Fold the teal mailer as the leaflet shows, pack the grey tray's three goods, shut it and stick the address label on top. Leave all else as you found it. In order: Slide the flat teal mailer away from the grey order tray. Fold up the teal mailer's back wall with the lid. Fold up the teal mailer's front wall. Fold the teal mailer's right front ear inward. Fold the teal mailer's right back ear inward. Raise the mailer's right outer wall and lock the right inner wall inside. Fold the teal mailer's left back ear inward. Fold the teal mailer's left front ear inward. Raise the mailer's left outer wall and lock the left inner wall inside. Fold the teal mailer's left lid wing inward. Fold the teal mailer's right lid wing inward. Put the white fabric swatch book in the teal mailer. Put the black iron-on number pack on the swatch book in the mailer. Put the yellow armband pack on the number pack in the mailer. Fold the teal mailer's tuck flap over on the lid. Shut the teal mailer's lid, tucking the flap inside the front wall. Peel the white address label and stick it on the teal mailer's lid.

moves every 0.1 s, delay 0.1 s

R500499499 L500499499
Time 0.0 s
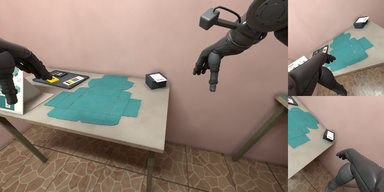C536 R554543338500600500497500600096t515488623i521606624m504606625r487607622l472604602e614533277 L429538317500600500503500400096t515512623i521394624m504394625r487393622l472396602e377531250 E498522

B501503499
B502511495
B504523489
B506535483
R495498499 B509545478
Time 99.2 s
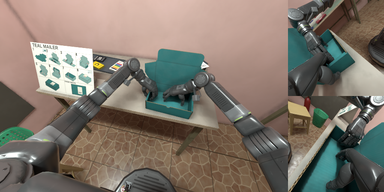C549 R546635356502600500407501537090t515495624i521599625m504600624r488599621l472599605e598593279 L509633364500600501406500534008t516461623i523438625m504439624r488439621l473436609e441596316 E514546

R504513497497500496500m499498502 L500466500t500511500i499494500m500495500r500496501l500497500
Ri500498500m499497503 L500453501t499512501i499492500m500493500r500493501l500494500
L497455500500499500500m500496501l500496501e495481510
Ri500497500m499496503 L486467503500494500500t499510502i499491501m500490501r500490500l500491500
Rm499496503 L477485505499489500500t500509501r500491500l500492500
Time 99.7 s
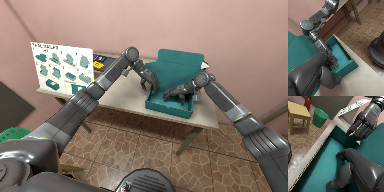C549 R546635356501600501407501537090t515495624i521599625m505601624r488599621l472599605e598593279 L508616364500600501406500534033t515476624i522427625m504428625r488430622l473427609e440590319 E514546

Rm499495504 L479504505499491500500i499496500m500496500l500494500
Rm499494504 L488515503m500499500
L496518501
Ri500501500 L498518501500500501500
L497522501i500500501
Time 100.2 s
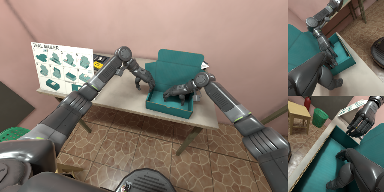C549 R546635356501600501407501537089t515495624i521597625m504601625r488599621l472599605e598593279 L502617366502600500403502525047t515484624i521422624m504422625r488422622l473420609e434591319 E514546

Rm499493502 L496524502
L497516501
Rm500492502 L499506501
Rm500492502 L501496501
Rm500492502 L501488501501499503500t500503500i501498501m500497500r500497500l500497500
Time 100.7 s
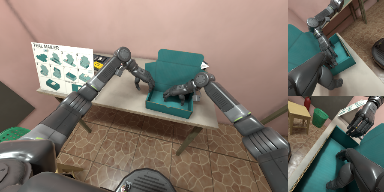C549 R546635356501600501407500537089t515495624i521599625m504600625r488599621l472599605e598593280 L502617366503600499403503524047t515484624i521421625m504422625r488422622l473420609e433591318 E514546

L493486503501494497500
Rm499493503 L483489507501489490500i500498500
L476496509501486486500t500505500i500496500m500496500r500496500l500496500
Rm499492503 L475498510501485485500t500503500i500498500m500498500r500498500l500498500
L475498510501485485500t500506500i500494500m500494500r500494500l500495500
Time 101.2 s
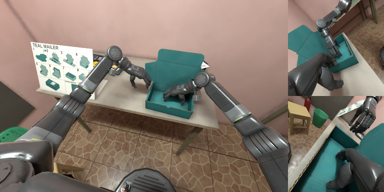C549 R546635356501600501407500537089t515495624i521599625m504599625r488599621l472599605e598593279 L496613368514599502402514511056t515488624i521418626m504418625r488417622l473415609e427593315 E514546

L476498509501485484500t500502500i500498500m500498500r500498500l500498500
L477498509502485484500t500507500i500494500m500493500r500494500l500495499
L478498509501485484500t500503500i500498500m500498500r500498500l500498500
L479498510501485485500t500507500i500493500m500493500r500493500l500495498
Rm499492502 L480499510501485485500t500503500i500497500m500497500r500497500l500498499
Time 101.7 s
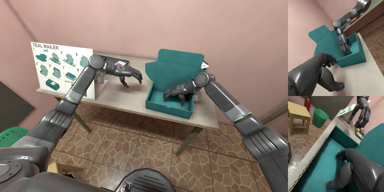C549 R546635356501600501407500537089t515495624i521599625m504599625r488599621l472599605e598593279 L486612373538592510409539487068t515495624i521412626m504412625r488412622l472409609e415601304 E514546

L480499510501485485500t500507500i500493500m500493500r500493500l499493497
L481499509501486485500l499493497
L488499506501491490500
hold
hold
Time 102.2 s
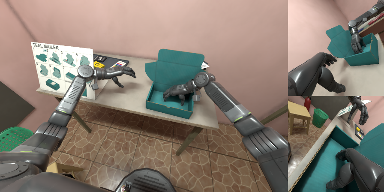C549 R546635356501600501407501537088t515495624i521599625m504599625r488599621l472599605e598593279 L478611377553582521423557471083t515502624i521405626m504405625r488404622l473407608e411608294 E514546

L502500501
hold
L505499503500496500500t500501500i500499499m500499500r500499500l499496498
L512496507501489499500
L518494510501483498500i500498500m500498500r500498500l499495498
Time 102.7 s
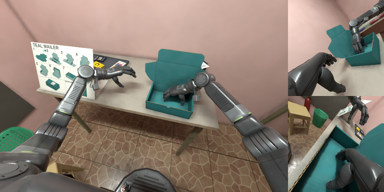C549 R546635356501600501407501537088t515495624i521599625m504599625r488599621l472599605e598593279 L479611378553582523424558469084t515503624i521404626m504404625r488404622l473406607e411608293 E514546

L521493511502481497500m500499500
L521493512502480497500t500501500m500499500
L522493512502480497500m500499500
L523493513502480498500t500501500i500499500r500499500
L524493513503480497500m500499500l500499500
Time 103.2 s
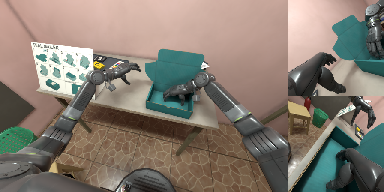C549 R546635356501600501407501537089t515495624i521599625m504599625r488599621l472599605e598593279 L488607384547579540440562449087t515504624i521402626m504402625r488402622l472402606e414612291 E514546

L522493506503484498500
L519497491501491499500
L514499479500495500500
L511501473500494500500
L510501473500493500500
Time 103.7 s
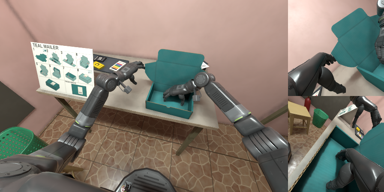C549 R546635356501600501407500537088t515495624i521599625m504599625r488599621l472599605e598593279 L496605382540577551453564440088t515504624i519402626m504402625r488401622l473403606e426620288 E514546

L513501473500492501500
L514500476500493501500
Rm500497503 L515500478i503499499
Rm500500503 L516500481i504499499
Rm500501503 L517501483
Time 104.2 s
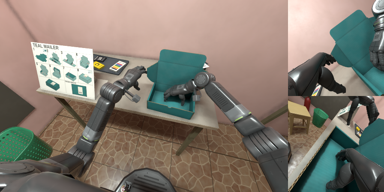C549 R546635356501600501407501537086t515495624i521599625m504593625r488599621l472599605e598593279 L500605371534576555460565435087t515504624i519403625m504402625r488401622l473403606e435628277 E514546

Rm500502502 L517501486500503501500i504498500
Rm500503502 L516501490500505501500
Rm500504502 L514501495500507501500
Rm500504502 L514502498499510501500
Rm500505502 L514502501499512501500
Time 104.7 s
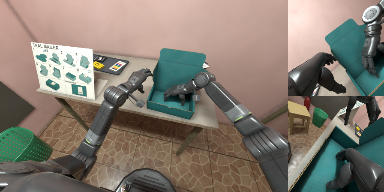C549 R546635356502600501407501537087t515495624i521599625m504595625r488599621l472599605e598593279 L506605365537576553456565438088t515504624i522401625m504402625r488401622l473403606e438629275 E514546

L514501503499512501500
Rm500506502 L505501503500509500500
L490502501500505500500i500499500
R500511497497500497500m500507502 L477503503500502500500i500499500
R498504498497500499500m500508502 L473502508
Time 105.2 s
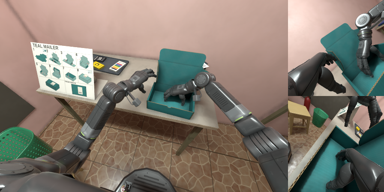C549 R546635356501600501407501537087t515495624i521599625m504596625r488599621l472599605e598593279 L507606365544576547448564444088t515504624i522401625m504402625r488401622l473403606e430625280 E514546

R496497499498500501500 L477501513
R494491500499500502500m500509501 L482499516i500501500
R497479495501503503500 L484498518500501500500i499501500
R505463484502509503500m500498499 L483497522500503500500
R512454474502514504500m500495498 L484496508498506503500
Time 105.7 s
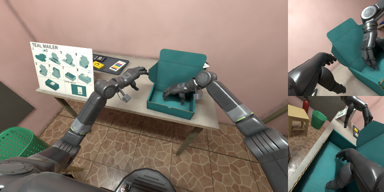C549 R545630354497600501408497539091t515495624i521599625m504604627r488599621l472599605e599593277 L498606371544577546447564445088t515504624i522401625m504402625r488401622l472402606e421621281 E514546

R514451470502515504500e536491474 L489496481494508507500
R517459471503515505500 L493496456491510511500
R523468473505516506500 L495497445489510513500
R528482474507516507500 L500497449490511513500
R533490476508516507500 L509498458490511514500
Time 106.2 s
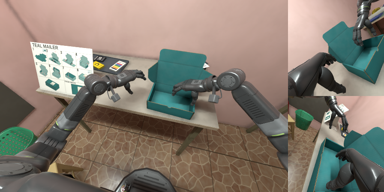C549 R553611342491599509422487561089t515495624i521599625m504599625r488599621l472599605e615590265 L493605359538587531432550447088t515505624i521401625m504402625r488401622l472402606e409613284 E514546

R535495477509516508500 L522498472491512514500
R535497479510516508500 L534499485491512514500
R528498483508513506500 L534499493493511511500
R515498490504507503500 L521499497
L506499499
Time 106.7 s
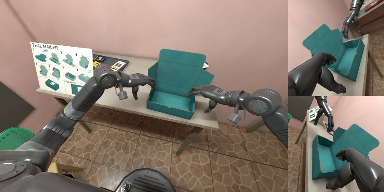C549 R567609334484595526441469574089t515495624i521599625m504599625r488599621l472599605e626591240 L503605348523596513414527456088t515505624i521401625m504402625r488401622l472402606e414607297 E514546

R498499499500500500500
hold
hold
hold
hold
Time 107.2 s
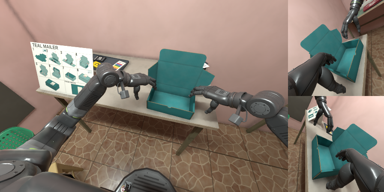C549 R568609333484595527441469575089t515495624i521599625m504599625r488599621l472599605e628591238 L504605348523596513414527456088t515505624i521401625m504402625r488401622l472402606e416607299 E514546

hold
L498499499
hold
hold
hold
R512498493504506503500 L517499498497505505500
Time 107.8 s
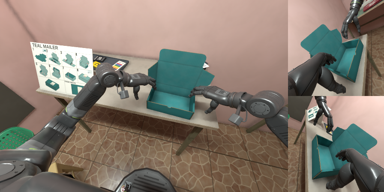C549 R568609333484595526441469575089t515495624i521599625m504599625r488599621l472599605e627591238 L504605348523596513414527456088t515505624i521401625m504402625r488401622l472402606e415607298 E514546

R524497485507512506500 L534500498495510510500
R534497480510516507500 L549502500495513512500
R534496479510517508500 L551507502496513511500
R533495481510517507500 L551511505497512509500
R530495486510516507500 L549515506497512508500
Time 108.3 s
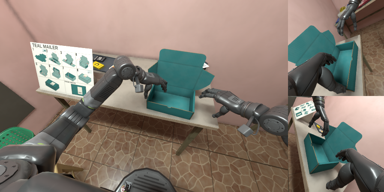C549 R578608328482590540458456580089t515495624i521599625m504599625r488599621l472599605e632586221 L518607348511599505406512468088t515505624i521401625m504402625r488401622l472402606e431602310 E514546

R522496507509514505500 L540523507498510506500
R515497530508513503500 L531532507499507505500
R511498547507513502500 L518543507500503502500
R510497551507513501500 L510549506
R510498551507513501500 L502547503
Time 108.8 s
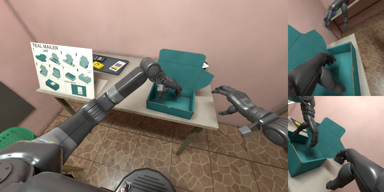C549 R589606335486582556481442580089t515495624i521598625m504599625r488599621l472599605e628593217 L536619351501600500402501481088t515505624i521401625m504402625r488401622l472402606e448600314 E514546

R509497547507512500500 L499537500500500500500
R506498531504508500500 L497525499500500501500
L496516499500500503500
R500499502 L495511498500500504500
R497499499 L494513498499500506500
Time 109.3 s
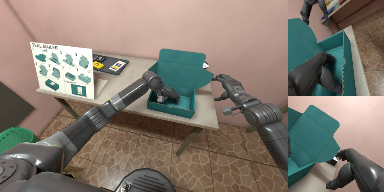C549 R593605352494577564494436577089t515495624i521598625m504599625r488599621l472599605e617607231 L537635352501600500402501481088t515504624i521401625m504402625r488401622l472402606e449605310 E514546

R488500495 L494513498
R477500490
R470501486500503500500 Lm501502502
R467500485500506500500i503501500 Lm501503503
R466501487500508500500 Li501501500
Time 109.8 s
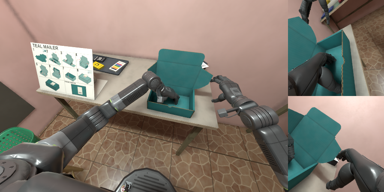C549 R588605350496576564496436576088t515495624i517597625m504599625r488599621l472599605e613611231 L536635353499600501402500481089t515505624i521401625m503401624r488401622l472402606e448605311 E514546

R469501489499508499500
R472501493499505499500i504502500
R474500496i505501501 Lt500501500m502503503
R479500499499497500500i505501501 Li500500501
R483500501499494500500 Lt501501500m502504504
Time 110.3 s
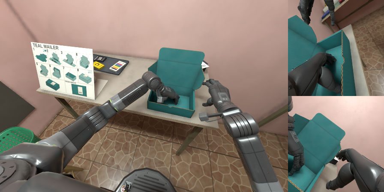C549 R576605344503576565504435576089t515495624i520600625m504599625r488599621l472599605e599622231 L536635352500600502402500481089t515504624i521402625m503400624r488401622l472402606e449605310 E514546

R487500504499491500500i502499500
R488500507500490500500 Li500500499m502504503
R489500509500488500500
R491500509500489500500
R503501500500492500500i501501500 Lm502504502
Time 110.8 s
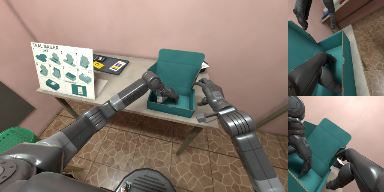C549 R569605346494576564494436576088t515495624i523598626m504599625r488599621l472599605e602620233 L536635353500600502402501481089t515505624i521402625m504401625r488401622l472402606e448605310 E514546

R515502491 L497513498
R524502489i500501499 L498508498497500504500
R526501494i499501499 L500501498498501502500t499500500
R525500501 L501495498498501501500
R523499505i499501500 L502487498499501500500
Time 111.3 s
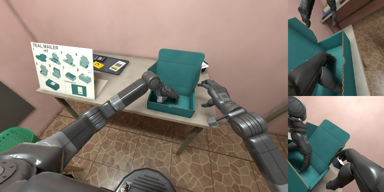C549 R575606344490576564489435575089t515495624i523598625m504599625r488599621l472599605e611614228 L536635352501600502402501481089t515505624i521402625m504402626r488401622l472402606e448605310 E514546

R523497508500498499500 L500470498499500499500
R525496509500497499500i499499500 L498454497m499498499
R519496506500497500500 L495445496500500500500m498497498
R508498502 L495448495
L496464496
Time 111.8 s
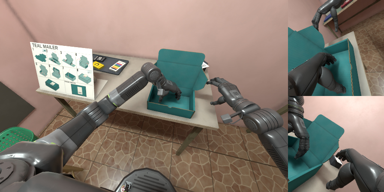C549 R586605346488577563486436575089t515495624i521598625m504599625r488599621l472599605e620605227 L536620351502600501402502481088t515505624i521402625m505403626r488401622l472402606e448601313 E514546

hold
hold
hold
hold
hold
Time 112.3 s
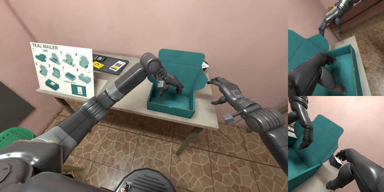C549 R586605347488577563486436575088t515495624i521598625m504599625r488599621l472599605e620604226 L536612350502600500402502482089t515505624i521402625m504402625r488401622l472402606e449597316 E514546

hold
R497499499 L498499499
hold
L498498499
hold
hold
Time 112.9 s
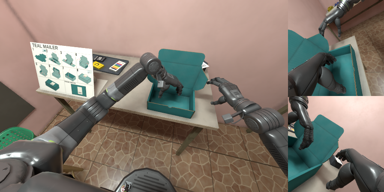C549 R586605346488577563486436575088t515495624i521598625m504599625r488599621l472599605e620604227 L535611350502600500402502482089t515505624i521402625m504402625r488401622l472402606e449597316 E514546

hold
R512498485494497497500 L480491489501495495500
R524498471488493495500 L461483480502490491500
R533497460484491494500 L445481479503487491500
R532498459484491495500 L443484486502489493500
R534499460484491494500 L441491499501491496500e451506480
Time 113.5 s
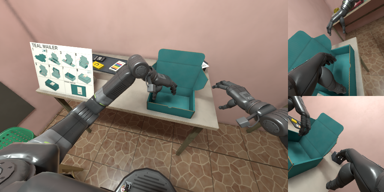C549 R591606339488583555480444580088t515495624i521598625m504599625r488599621l472599605e630588220 L527608345509600503404509474089t515505624i521402625m504402625r488401622l472402606e436602311 E514546

R535499461484491494500 L439495507500492498500e453501481
R533499461483491495500 L438497512499493500500e455497481
R532499461483491495500 L439496512499493501500m500499500r500499500
R531499461483490495500 L446492510500490501500
R530499463485491495500 L454487508500487500500t500501500i500498501r500498500l500498499
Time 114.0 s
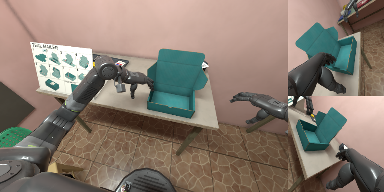C549 R610606318490596527462471588088t515495624i521598625m504599625r488599621l472599605e638562208 L497604348513599506410514460089t515505624i521402625m504402625r488401622l472402606e413602302 E514546

R520499475490494497500 L463480506500484500500m500499500
R508499489495497499500 L470476505500481500500t500502500m500498500l500497499
L474473504501479500500
L476472503501478500500i500499500m500498500r500498500l499498499
L477471503501478500500
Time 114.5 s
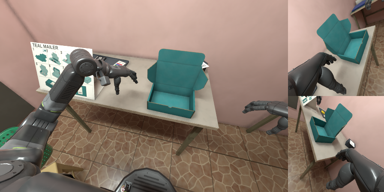C549 R618606308493599512453486587088t515495624i521598625m504599625r488599621l472599605e638554205 L480595351511599510424515437093t515508624i521400626m504399626r488399622l473400605e402597298 E514546

L477471502501478500500t500501500i500498500m500498500l500498499
L477471503501478500500
R500499500 L476472503500478500500t500502500i499498500m500498500r500498499
L477472503500479500500
L477472503500479500500t501502499i500497499r500498500l500499500e496478510
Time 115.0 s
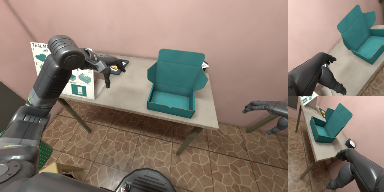C549 R618606308493599512453486587088t515495624i521598625m504599625r488599621l472599605e638554205 L469582352507599514451516414096t515509624i521398626m504397626r488397622l472398603e399590301 E514546

L477471503501479500500m500499500e489469508
L477471502501478500500t500501500m500498500r500498500l500499499e485462506
L477472502501478500500t500501500r500499500e485460504
L477471502501478499500i500499500r500499500l499497499e489461504
L476471503500478499500t500502500m500499500r500499500e491463503
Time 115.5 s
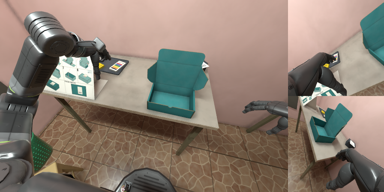C549 R618606308493599512453486587088t515495624i521598625m504599625r488599621l472599605e638554205 L458568354502599517484517403096t515510624i521395625m504395626r487394622l473399604e395575304 E514546

L478473503500480500500e493467503
L485482502500487500500e497477502
L493492501
L499498500500499500500
hold
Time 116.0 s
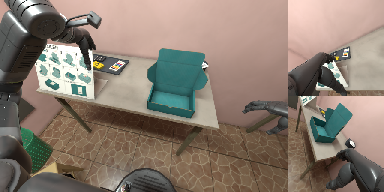C549 R618606308493599512453486587088t515495624i521598625m504599625r488599621l472599605e638554205 L450558355498598517510517402096t515512623i521396625m504394626r487393622l472396602e392562305 E514546

L500500500
hold
hold
R500500500 L500500501
L500501501
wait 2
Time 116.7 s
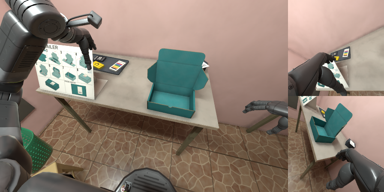C549 R618606308493599512453486587088t515495624i521598625m504599625r488599621l472599605e638554205 L450558355498598517510518402096t515512623i521396625m504394626r487393622l472396602e392562306 E514546

hold
R500499500 L499499500
R500494500e500497500 L499494499e502498500
R500487500e500493499 L499487499e504494501
R500478500501500499500e499488498 L500479499e506488501
R499474500e499485499 L499474499e506483501
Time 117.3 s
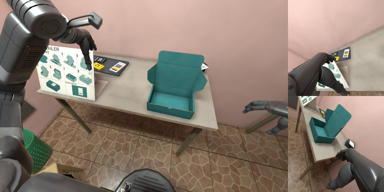C549 R619606309493599512453486587088t515495624i521598625m504599625r488599621l472599605e638556206 L450558356498598517510518402096t515512623i521396625m504394626r487393622l472396602e393564307 E514546

R499469500e499483499 L499468500501500500500e507479502
R499473500e499485500 L499473500e505480500
R499475500e499486500 L500476500e504480500
R499479500e499487500 L500479500e503482499
R500478500e499486500 L500479501e504482500
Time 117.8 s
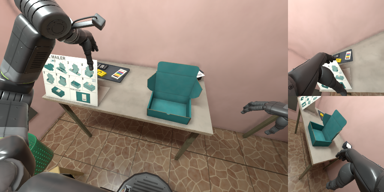C547 R620605312493599513453485587088t515495624i521598625m504599625r488599621l472599605e639560209 L451557359498598518510518402096t515512623i521396625m504394626r487393622l472396602e397567311 E514546

R500479500e499486500 L499479501e504483499
R500477500e499483501 L499477501e504480500
R499478500e499484501 L499478500e503481500
R499479500e499485501 L499480500499500500500e502481500
R499481500499500500500e499487501 L499482500e501482499
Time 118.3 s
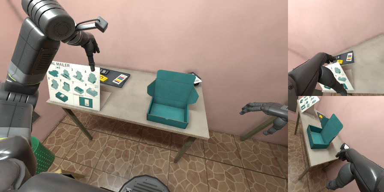C546 R620606315493599513453485587088t515495624i521598625m504599625r488599621l472599605e639564211 L452558362498598518510518402096t515512623i521396625m504394626r487393622l472396602e399569313 E514546

R500486500e499488501 L499486500e498483497
Re499494500
hold
hold
R499498499
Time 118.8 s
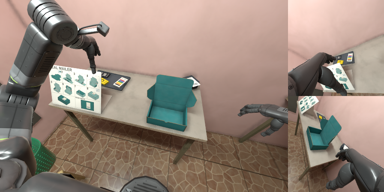C546 R620608315493599512453486587088t515495624i521598625m504599625r488599621l472599605e638566212 L452561362498599517510517402096t515512623i521396625m504394626r487393622l472396602e399569312 E514546

hold
hold
B502502498
B506509491
L499499501 B512518482
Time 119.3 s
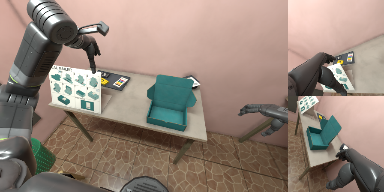C546 R620608315493599512453486587088t515495624i521598625m504599625r488599621l472599605e638566213 L452560362498598517510518402096t515512623i521396625m504394626r487393622l472396602e398569312 E514546

B519527472
B525536464
B530543457
B535548451
B539552446
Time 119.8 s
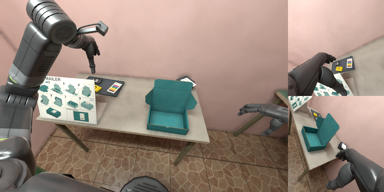C546 R620608315493599512453486587088t515495624i521598625m504599625r488599621l472599605e641566214 L451560363498598517510517402096t515512623i521396625m504394626r487393622l472396602e399569308 E514546

B541554443
B542557441
B542556441
B540555443
B538552446
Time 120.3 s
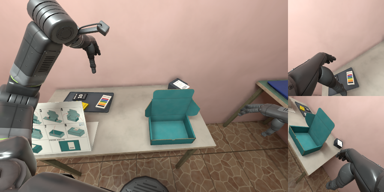C546 R621608315493599512453486587088t515495624i521598625m504599625r488599621l472599605e642566213 L452560362498598517510517402096t515512623i521396625m504394626r487393622l472396602e400569308 E514546

B535548450
B531543456
B526535463
B520528471
B514519480
